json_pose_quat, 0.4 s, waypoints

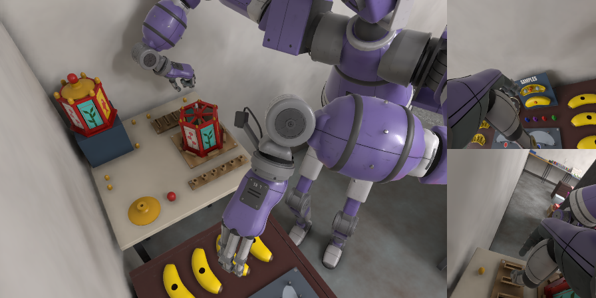R 155 -564 917, -11 -15 -98, -81 58 1, 16, tips 15 25 123, 16 69 124, 6 43 74, -10 40 65. L 605 -7 1115, 0 0 -100, -100 0 0, 96, tips 15 12 123, 21 -106 124, 4 -106 125, -13 -107 122. Base. Camera 812 148 1632, -50 -43 -75, -58 81 -8
{"right": {"position": [0.155, -0.564, 0.917], "rotation": [0.084, 0.456, -0.885, 0.039], "gripper": 0.016, "thumb": [0.015, 0.025, 0.123], "index": [0.016, 0.069, 0.124], "middle": [0.006, 0.043, 0.074], "ring": [-0.010, 0.040, 0.065]}, "left": {"position": [0.605, -0.007, 1.115], "rotation": [0.000, -0.708, 0.706, -0.002], "gripper": 0.096, "thumb": [0.015, 0.012, 0.123], "index": [0.021, -0.106, 0.124], "middle": [0.004, -0.106, 0.125], "ring": [-0.013, -0.107, 0.122]}, "base": [0.000, 0.000, 0.000]}

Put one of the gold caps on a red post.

{"right": {"position": [0.122, -0.612, 0.857], "rotation": [0.122, 0.518, -0.843, 0.076], "gripper": 0.011, "thumb": [0.015, 0.032, 0.123], "index": [0.016, 0.063, 0.123], "middle": [0.006, 0.043, 0.075], "ring": [-0.010, 0.041, 0.066]}, "left": {"position": [0.604, -0.007, 1.115], "rotation": [0.000, -0.708, 0.707, 0.000]}}
